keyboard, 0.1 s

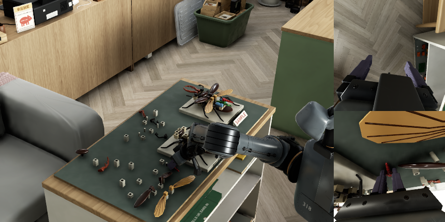R 51 1238 1538, -40 82 42, -71 1 -71, 19. L 195 1404 930, 0 100 0, -55 0 84, 94. Base. Camera 2110, 1 54 84, 100 -2 0

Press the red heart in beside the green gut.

R> x19
